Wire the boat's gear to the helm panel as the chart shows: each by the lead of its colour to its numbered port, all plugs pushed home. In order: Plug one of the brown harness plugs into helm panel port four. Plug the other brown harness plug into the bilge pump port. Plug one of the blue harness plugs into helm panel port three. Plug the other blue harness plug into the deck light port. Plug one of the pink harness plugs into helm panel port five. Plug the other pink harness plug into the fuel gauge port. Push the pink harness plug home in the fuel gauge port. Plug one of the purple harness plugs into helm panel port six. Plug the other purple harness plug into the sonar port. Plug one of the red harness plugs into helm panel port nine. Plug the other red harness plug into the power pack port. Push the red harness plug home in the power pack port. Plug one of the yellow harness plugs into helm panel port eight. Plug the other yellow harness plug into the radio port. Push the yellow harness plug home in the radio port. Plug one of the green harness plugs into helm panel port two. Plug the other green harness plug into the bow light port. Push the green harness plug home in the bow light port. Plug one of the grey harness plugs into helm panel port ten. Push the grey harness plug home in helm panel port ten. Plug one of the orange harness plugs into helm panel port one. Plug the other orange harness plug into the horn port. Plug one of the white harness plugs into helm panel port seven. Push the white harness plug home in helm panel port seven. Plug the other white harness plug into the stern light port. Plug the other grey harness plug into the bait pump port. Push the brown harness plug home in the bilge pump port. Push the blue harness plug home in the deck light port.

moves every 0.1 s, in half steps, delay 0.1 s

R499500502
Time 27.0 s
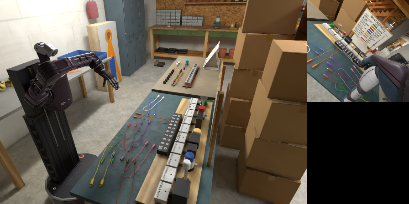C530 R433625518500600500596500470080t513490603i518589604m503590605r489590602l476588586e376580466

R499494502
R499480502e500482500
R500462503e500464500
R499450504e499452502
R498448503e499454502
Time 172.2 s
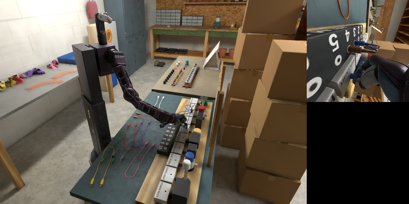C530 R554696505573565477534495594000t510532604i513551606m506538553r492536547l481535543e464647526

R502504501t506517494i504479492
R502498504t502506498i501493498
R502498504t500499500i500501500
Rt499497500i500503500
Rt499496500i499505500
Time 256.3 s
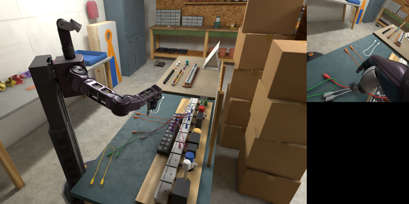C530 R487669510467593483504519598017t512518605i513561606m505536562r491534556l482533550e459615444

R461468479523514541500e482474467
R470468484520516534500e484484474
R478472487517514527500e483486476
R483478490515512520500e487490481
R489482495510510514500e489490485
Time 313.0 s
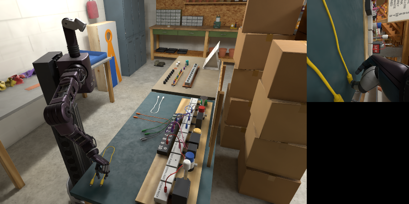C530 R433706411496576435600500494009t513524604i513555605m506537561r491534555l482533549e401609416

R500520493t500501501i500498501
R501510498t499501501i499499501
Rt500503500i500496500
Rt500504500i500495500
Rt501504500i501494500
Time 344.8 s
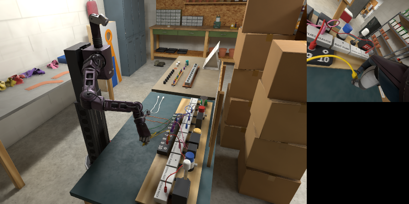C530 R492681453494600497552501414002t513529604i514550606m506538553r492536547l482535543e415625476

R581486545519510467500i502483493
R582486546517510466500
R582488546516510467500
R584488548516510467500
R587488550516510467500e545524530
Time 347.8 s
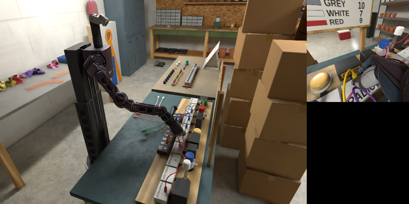C530 R547693482554579530535511407003t511528605i513550606m506538554r492536548l482535544e450642505

R497508500
R498508503
hold
hold
Rt502512497i502488496
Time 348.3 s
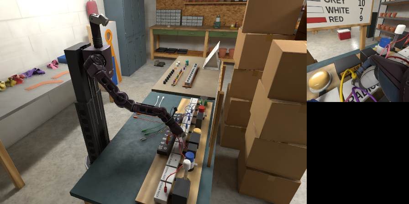C530 R547694482554579529535511407003t511528605i513550606m506538554r492536548l482535544e451642506

Rt502513496i502487495r500500499
R497502500t503517494i503483493
R494506501t504525490i504476489
R492510501t505530486i506471485m500500499l500500499
R492514501
R493518503
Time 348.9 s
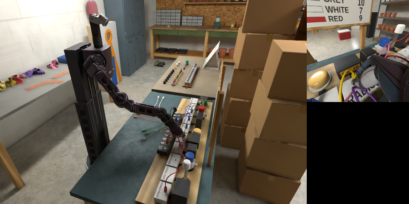C530 R547694482554579530535511407001t511529605i514548606m506538553r492536547l481535543e450643505

R494522505
R495524507
R495526507
R495526507
R495526507
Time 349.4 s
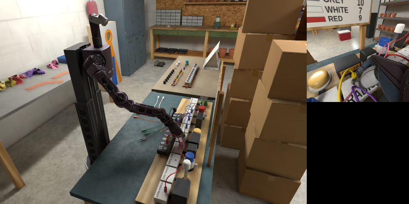C530 R547695482555578529535510407001t512529605i514549606m506538553r492536547l481535543e450643506

hold
hold
R494526505t505531485i506470483
R493528503t505531484i506469482
R493532503
R492532504
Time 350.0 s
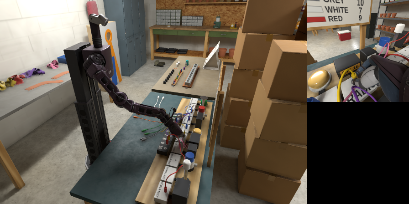C530 R547695482555578529535510407001t512529605i514549606m506538553r492536547l481535543e450643506

R492532504
hold
R494532505
hold
hold
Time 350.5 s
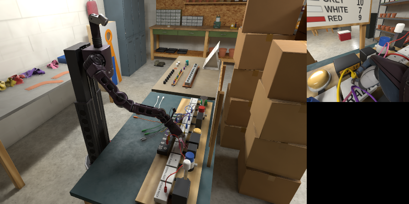C530 R546695482556578529535510407001t513529604i514549606m506538553r492536547l481535543e450643506

R494514501i505469483
R494500498t502523490i503478489m500499502r500500501l500500501
R496498499t501505498i500496497m499500505r500497503l500499502
Rt500492500i498508499m499499508r500498507l501498506
Rt500490500i498511500m500498505l501499504
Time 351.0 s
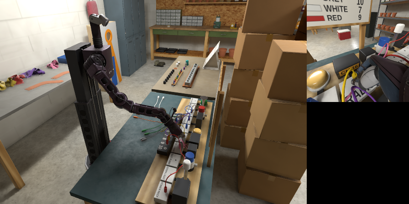C530 R546695482554579530535511407004t512527604i514551605m505537558r492534551l482534545e449643505

Rt500490500i498511500m500499503
Rt500492500i499505500m500500502r500500502l500500501
Rt500495500l500500501
Ri500499500l500500501
Rl500500501
R499496502l500499501
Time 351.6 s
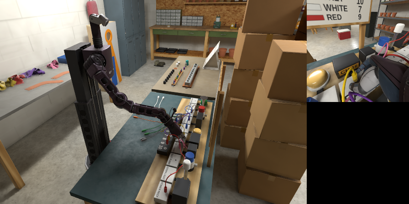C530 R546695482553579529535511407019t512517604i512560605m505536562r492534555l482534549e449643505

R494492501t501500500i500499500e495494489
R491486499t500501500
R488484496
R490486497t500502500
R493490500
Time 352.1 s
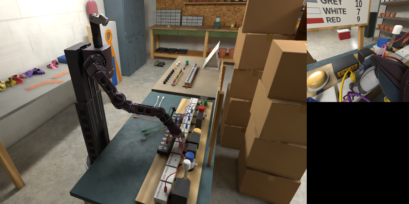C530 R544693481554579529535511407017t513518604i512560605m505536562r492534555l482533550e447643502

R496494502
hold
Rt499500500
hold
R504502505494500498500
R509506509488500496500
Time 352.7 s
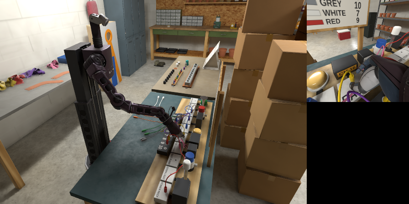C530 R544692481554579529535511407016t513519604i512560605m505536562r492534555l482533550e446643502

R509506511488500496500
R506504509491500496500
R501500506495500497500
R499500504
hold
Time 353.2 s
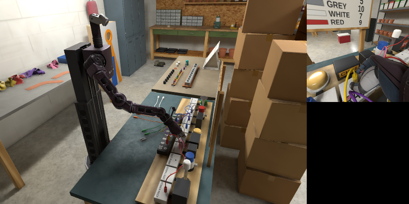C530 R546693482556580523535503406016t512519604i512560605m505536562r492534555l482533550e447644504

Rt500505500i500495500
R499498502t500504500
Rt500504500i500495500
Rt500504500i500495500
Ri501495500
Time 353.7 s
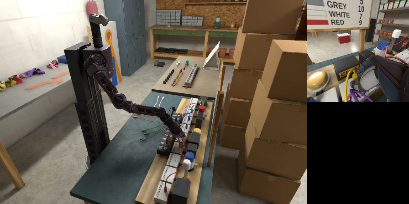C530 R546694482556580523535503406009t513524604i512555605m505536562r492534555l482533550e447644504

Rt500503500i501495500
Rt500504500i501495500
Rt500504500i500499500
Rt500504499i500495498
Rt501511497i502488496m500500498r500500499l500500499
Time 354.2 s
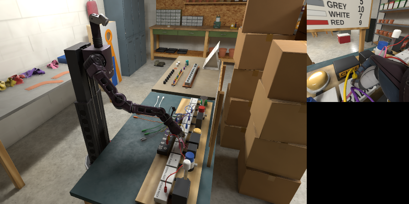C530 R546693482556580523535503406003t513527605i513551606m505536562r492534555l482533550e447644504

Rt501516494i503482493m500500497r500500497l501500498
Rt502517494i503482493
Rm500500497l501501498
Rr500500498l501500498
Rm500500497r500500498l500500498
Rr500500498l500500498
hold
Rm500500498r500500498l500500498
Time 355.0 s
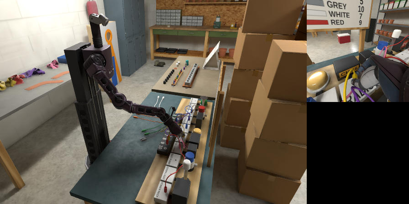C530 R546694482556580523535503406002t513528604i513549605m505537555r492533549l482533544e447644504

hold
Rt502519493i504480492m500500498r500501498l500501499
R496502502t503525489i505475488m500501498l500501499
R496508502t503526488i505474487
R498512503r499501499l500501499
R497516505t503526488
R498518506499500502500
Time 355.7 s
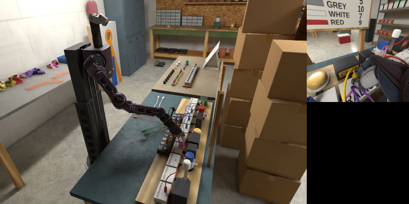C530 R546694482557579523535502406002t513529604i514549605m505538553r492535548l482535543e448644505

R498522506i505473486r500501499
R498522506
R497524508
hold
hold
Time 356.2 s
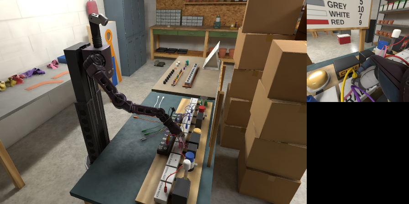C530 R546694482557579522535501406001t513529604i514549605m505538553r492536547l482535543e448645505

R499510502i505474487
R498498499t501518493i503481492m500500501r500499501l500500501
R498498499t500503499i500497498m500499505r500499503l501499504
Rt500492500i499509500m500500506r500498507l501498506
Rt500491500i499510500m500499504r500499505
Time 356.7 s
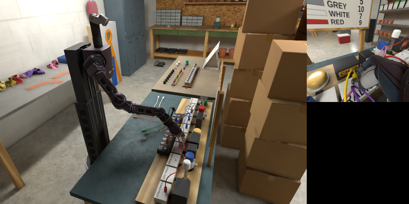C530 R546694482556580523535502406003t513528604i513550605m505537556r492535549l482534545e447645504

Rt500490500i499510500m500500502l500499503
Rt500492500i500504500m500500502r500500502
Rl500500501
Rt499497500m500500502r500500502l500500501
Ri500499500
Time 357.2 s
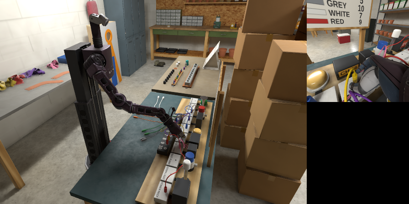C530 R546694482556580523535502406019t513517604i513560605m505537561r492534555l482533550e447645505

R499496502m500500502
R494490501t500500501
R488486499t500501501
R487484498
R488484499t500502500
hold
